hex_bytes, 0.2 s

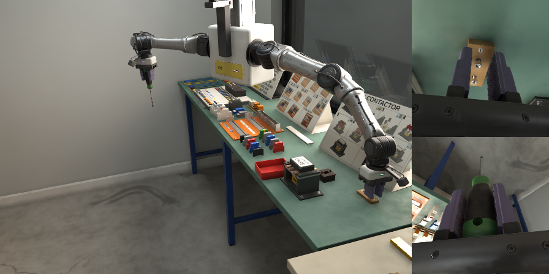R -324 447 1810, 0 100 0, -92 0 38, 31. L 530 724 1079, -1 100 0, -96 -1 -27, 22. Base. Camera 763, -3 40 92, 100 7 0

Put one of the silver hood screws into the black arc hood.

800800800800800800FFF8077FD870800800800C2F800800800
